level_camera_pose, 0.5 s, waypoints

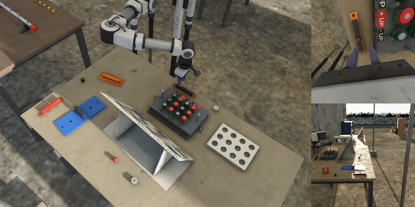R 168 966 845, -1 100 0, -57 -1 -82, 32. Base. Camera 1839, 3 81 58, 100 -3 0
R542741461499600500443499418032 B500500500

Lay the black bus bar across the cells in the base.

R548748460500600499440499420032
